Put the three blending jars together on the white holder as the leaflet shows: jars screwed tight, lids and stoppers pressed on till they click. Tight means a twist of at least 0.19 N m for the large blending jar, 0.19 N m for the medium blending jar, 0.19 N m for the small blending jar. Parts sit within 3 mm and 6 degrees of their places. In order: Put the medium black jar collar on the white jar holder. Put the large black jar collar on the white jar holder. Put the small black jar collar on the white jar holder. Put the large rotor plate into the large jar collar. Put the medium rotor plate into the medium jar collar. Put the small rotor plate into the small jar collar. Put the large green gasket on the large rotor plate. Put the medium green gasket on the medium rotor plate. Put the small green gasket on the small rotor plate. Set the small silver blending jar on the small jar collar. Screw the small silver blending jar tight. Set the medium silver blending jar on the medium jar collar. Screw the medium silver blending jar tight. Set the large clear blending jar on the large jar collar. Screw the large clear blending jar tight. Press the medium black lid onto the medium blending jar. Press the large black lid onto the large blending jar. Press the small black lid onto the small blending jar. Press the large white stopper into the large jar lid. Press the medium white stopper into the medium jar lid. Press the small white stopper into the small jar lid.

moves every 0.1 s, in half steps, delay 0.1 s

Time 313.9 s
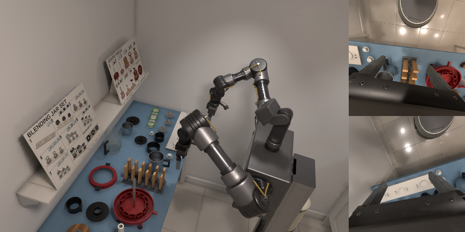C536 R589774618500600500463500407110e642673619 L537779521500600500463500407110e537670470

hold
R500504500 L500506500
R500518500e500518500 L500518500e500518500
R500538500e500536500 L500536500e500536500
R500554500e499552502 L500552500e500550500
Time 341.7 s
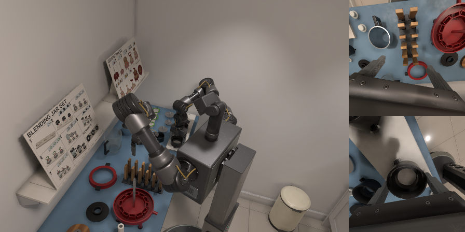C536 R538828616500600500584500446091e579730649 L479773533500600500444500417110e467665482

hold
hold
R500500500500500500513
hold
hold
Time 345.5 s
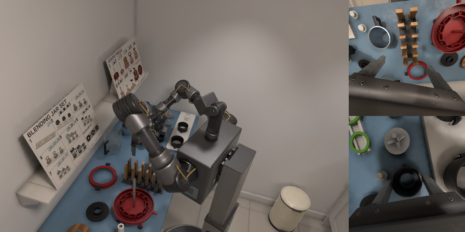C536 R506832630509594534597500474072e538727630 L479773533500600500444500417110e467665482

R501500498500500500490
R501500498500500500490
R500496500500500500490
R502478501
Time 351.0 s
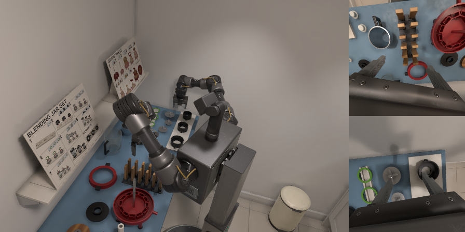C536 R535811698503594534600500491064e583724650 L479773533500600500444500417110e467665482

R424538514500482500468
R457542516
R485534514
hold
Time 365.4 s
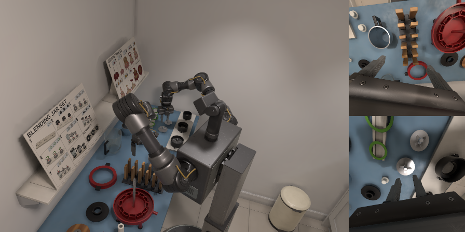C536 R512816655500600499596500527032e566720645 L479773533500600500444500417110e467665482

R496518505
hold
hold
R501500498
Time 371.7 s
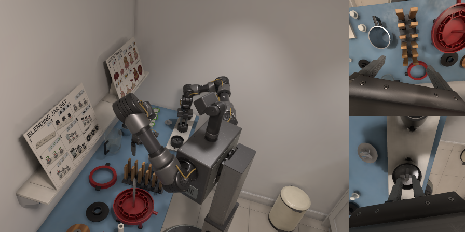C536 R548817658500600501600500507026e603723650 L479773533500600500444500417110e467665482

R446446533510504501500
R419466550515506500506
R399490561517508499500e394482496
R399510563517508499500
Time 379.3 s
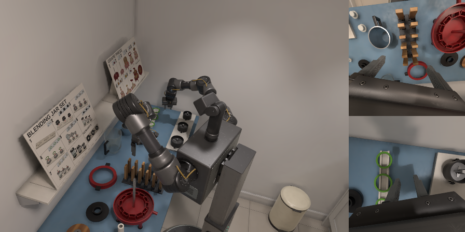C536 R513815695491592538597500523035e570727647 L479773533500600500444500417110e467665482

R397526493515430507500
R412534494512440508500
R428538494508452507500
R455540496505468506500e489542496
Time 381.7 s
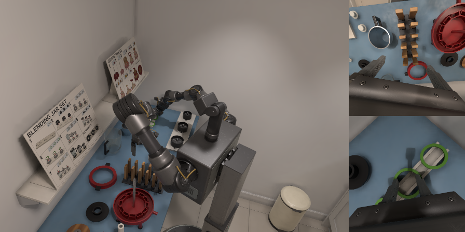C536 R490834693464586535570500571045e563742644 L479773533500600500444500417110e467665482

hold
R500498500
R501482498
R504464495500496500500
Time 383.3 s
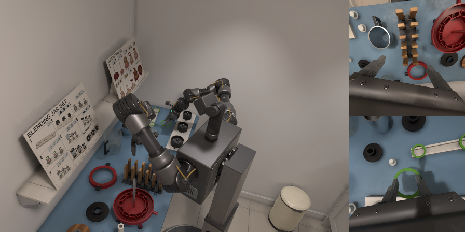C536 R517814645450587500500500600045e610729650 L479773533500600500444500417110e467665482

R564494382498446499500
R562500387498448499500
R556510402498454499500e531504493
R549518417498460499500
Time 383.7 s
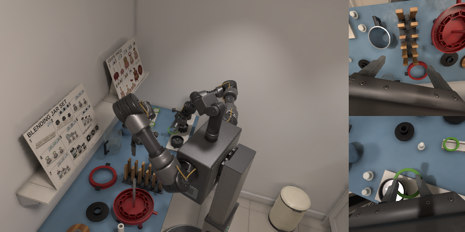C536 R530813624453587484467500594045e619730648 L479773533500600500444500417110e467665482

R532526443498472499500
R519530466498482499500
R506522487
hold
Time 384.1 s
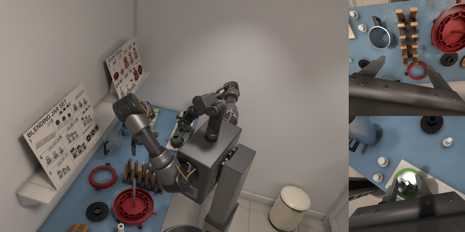C536 R536818614457587475451501587045e620732648 L479773533500600500444500417110e467665482

hold
hold
R503506499
R502512501
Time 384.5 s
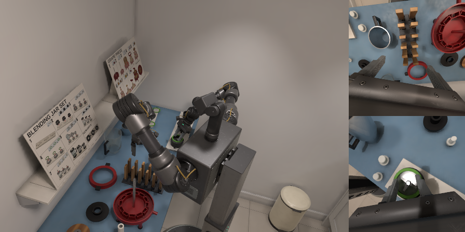C536 R536819614457587475450501587045e620732648 L479773533500600500444500417110e467665482

R502520501
R500524500e500518500 Le500498500
R501524498
R500522500
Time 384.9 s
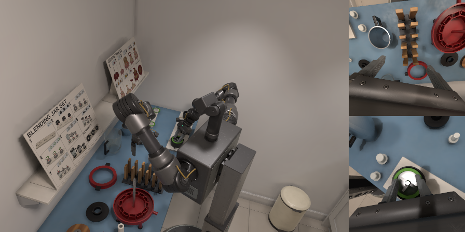C536 R536823614457587474451501587045e619735648 L479773533500600500444500417110e467665482

R500518500
R500514500
R501508498
R500504500
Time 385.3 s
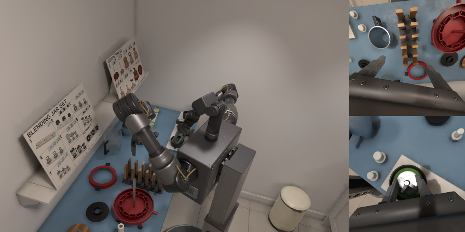C536 R536826614457587475450501587045e618736648 L479773533500600500444500417110e467665482

hold
hold
R500502500500500500494
hold
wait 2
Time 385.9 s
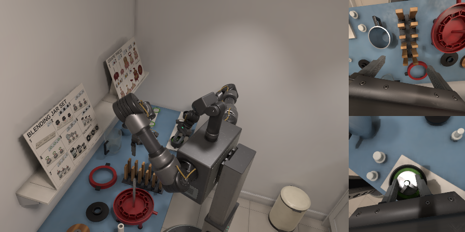C536 R536826614457586475451501587039e618736648 L479773533500600500444500417110e467665482

R501500498500500500500
hold
R500490500
R500472500502500501500
R496452505502502501500
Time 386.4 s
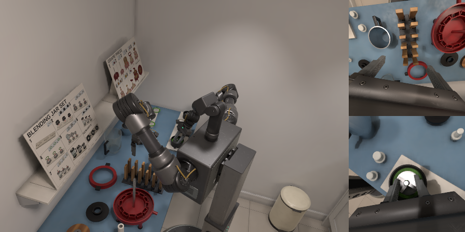C536 R536825614457586475451500587039e619735648 L479773533500600500444500417110e467665482

R494440513501506503500
R482442536499516502500
R470456568497530503500
R458474596496544505485
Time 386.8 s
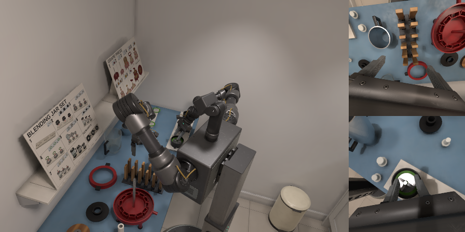C536 R534814619454586478457499590039e622732648 L479773533500600500444500417110e467665482

R452486615498552506500e491492501
R449494622500554506500e477492506
R449498624500554506500
R451502625501554509500
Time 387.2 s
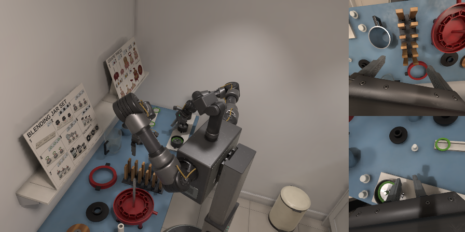C536 R524812640446584493488500599024e619731648 L479773533500600500444500417110e467665482

R451504625501554509500
R451506625504554508500
R451508625504554508500
R453510626504556508500e430504510
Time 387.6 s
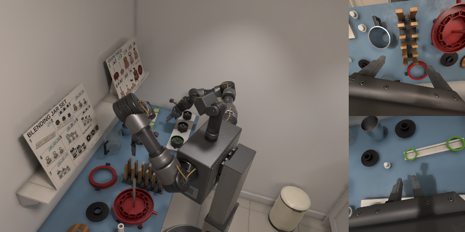C536 R515813663443581514523500597024e610733650 L479773533500600500444500417110e467665482

R455510624504554508500
R454512626505554506500
R455516624505554506500
R455520624507556504500
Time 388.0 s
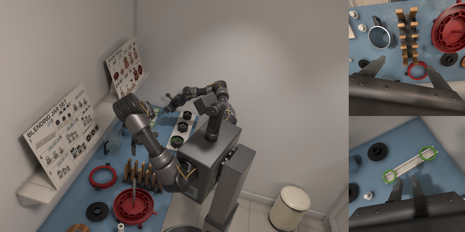C536 R505815687448579534555501583024e595735651 L479773533500600500444500417110e467665482

R459524619507554504500
R463528606507550504500
R468532590508542502500
R478536564506530502500
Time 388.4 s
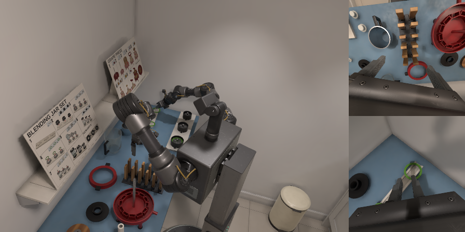C536 R497820709460576552580501560024e574742648 L479773533500600500444500417110e467665482

R485536541504520501500
R494528519
R498516508503506499500
hold
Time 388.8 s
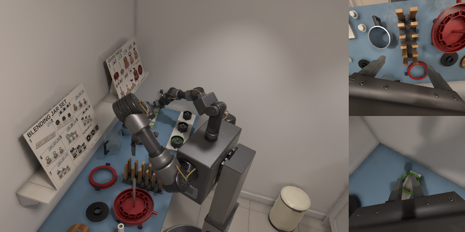C536 R494826716466575558586500550024e565747644 L479773533500600500444500417110e467665482

hold
hold
R501506503500496500500
R504514508499494502500
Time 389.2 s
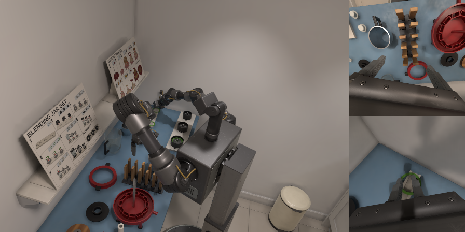C536 R494826716467574558587499549024e564748644 L479773533500600500444500417110e467665482

R504522508
R503526503
R498524499
R501524498
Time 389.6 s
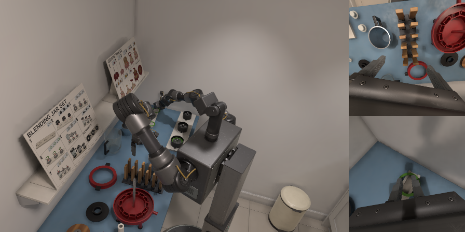C536 R495830717465574557586500552024e564751643 L479773533500600500444500417110e467665482

R500516500
R501514498
hold
R500502500500500500514
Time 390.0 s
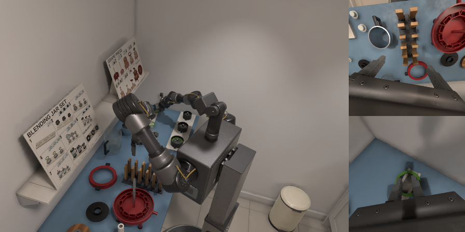C536 R495833717465574557586500552024e563753642 L479773533500600500444500417110e467665482

R500502500
R500502500500502500500
hold
R502502501500502500500
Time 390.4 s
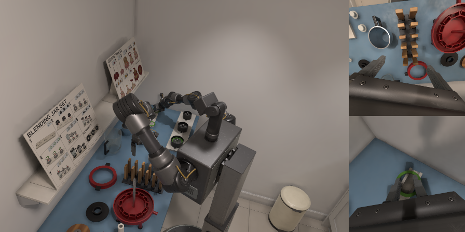C536 R495833717466574558586500551034e563753642 L479773533500600500444500417110e467665482

hold
R502500501
R503482499
R506460494
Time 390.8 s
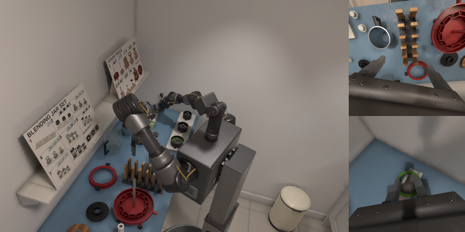C536 R495833717466574558586500551034e563753642 L479773533500600500444500417110e467665482

R522440476
R545436449e592432535
R571440419
R588448400
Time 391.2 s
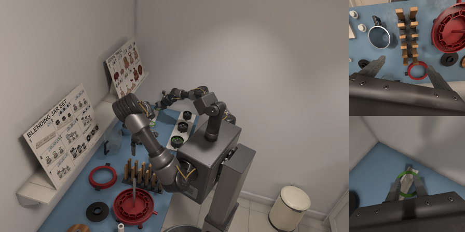C536 R502821709466574558586500551034e579741649 L479773533500600500444500417110e467665482

R600462389
R601468385
R601476385
R601480385e600484487
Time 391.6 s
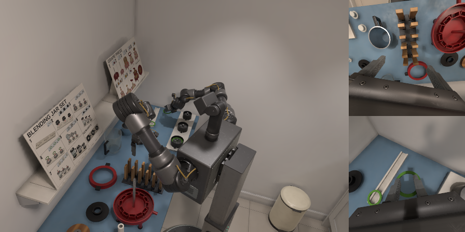C536 R522815688466574558586500551033e603736651 L479773533500600500444500417110e467665482

R601486383e593490485
R601492385e583492484
R590504398
R574516416
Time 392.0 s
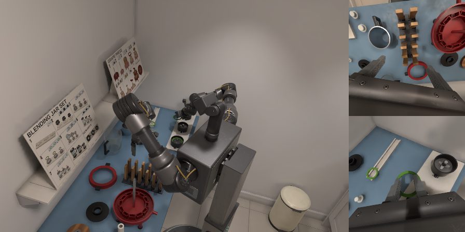C536 R541813667465574558586500551033e620735648 L479773533500600500444500417110e467665482

R549528444
R529534467
R512526487
hold
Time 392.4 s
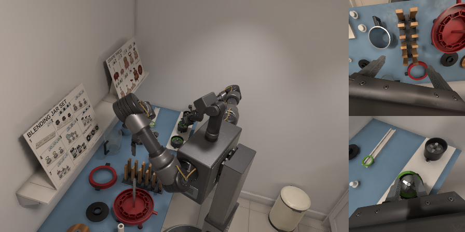C536 R548818660466574558586500551034e624737647 L479773533500600500444500417110e467665482

hold
hold
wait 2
R498500499
hold
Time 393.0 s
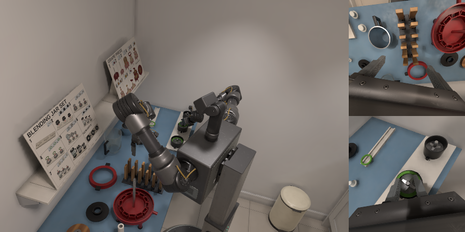C536 R548818660466574558586500551034e625737647 L479773533500600500444500417110e467665482

R498500499
hold
hold
R498502499501500503500
R498502499505500506500
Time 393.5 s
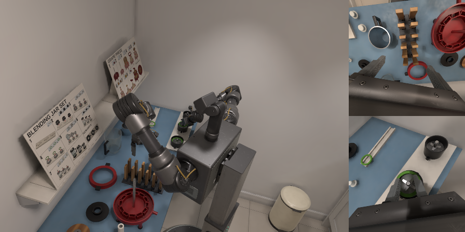C536 R548818660465574558586501551034e624737647 L479773533500600500444500417110e467665482

R500506500504500508500
R502508501504500508500
R502514501
R502520501503500503500
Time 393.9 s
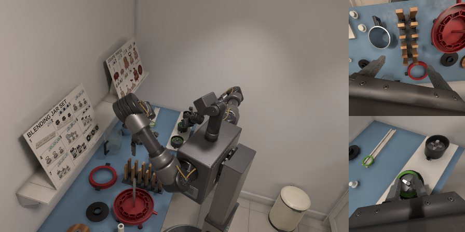C536 R548820660463571560586503550034e628739645 L479773533500600500444500417110e467665482

R500524500
R500524500
R500518500
R501514498
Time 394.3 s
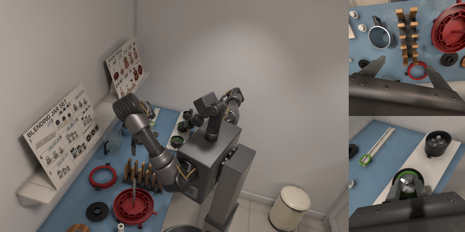C536 R548825660462570560586503551034e628741645 L479773533500600500444500417110e467665482

hold
hold
hold
R500502500498500499495
hold
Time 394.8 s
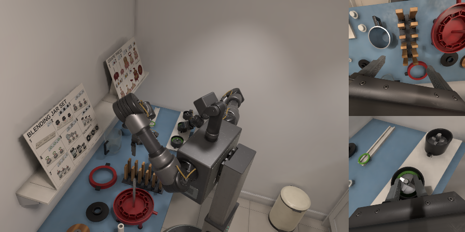C536 R548825660462570561586503551034e628742645 L479773533500600500444500417110e467665482

hold
hold
hold
hold
R500492500501498498500
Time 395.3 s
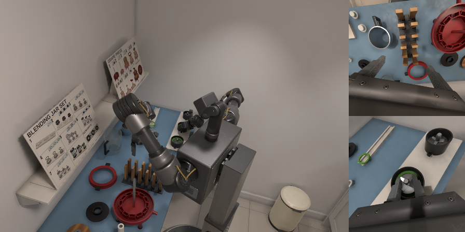C536 R548825660462570560586503551029e628741645 L479773533500600500444500417110e467665482

R500472500504498495500
R493450502504498495500
R484436503503498497500
R460438508501492498500
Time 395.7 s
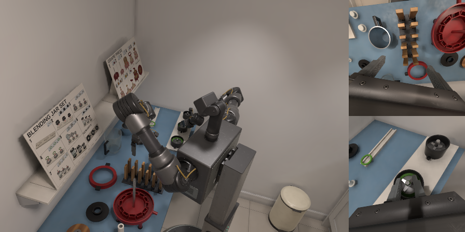C536 R547818660463570561585500552029e627739646 L479773533500600500444500417110e467665482

R427454513499484497500
R393476521497476497486e430484522
R371494523497470497500e419490523
R361504524497466497500e412494519
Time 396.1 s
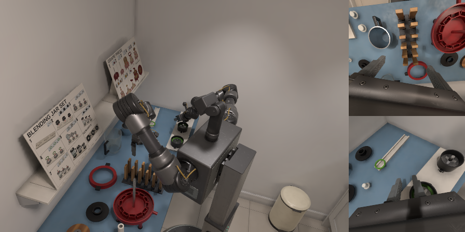C536 R529812663456572554577499563023e615736649 L479773533500600500444500417110e467665482

R357512522497466497500
R357518522498466499500
R361528522498466499500
R375534520498468499500
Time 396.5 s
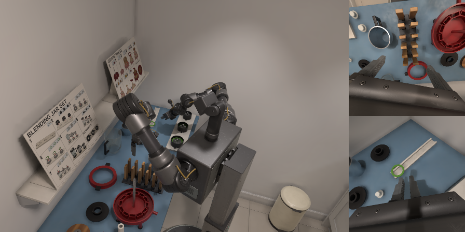C536 R503815667447573542562499579015e597738651 L479773533500600500444500417110e467665482

R394542517498474499500
R426546510498482499500
R456544505500488500500
R480534502e472512496
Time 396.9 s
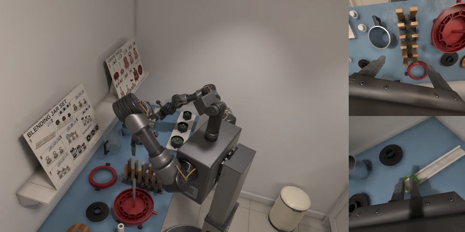C536 R486824669443575534550500586015e583743649 L479773533500600500444500417110e467665482

Re488502498
hold
hold
hold
R504504501500498500500
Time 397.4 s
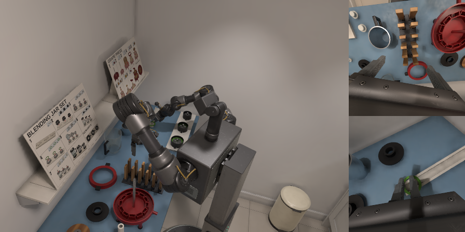C536 R486826669442574533550500587015e582743649 L479773533500600500444500417110e467665482

R505506504
R508510507500498500500
R508512507
R509518505
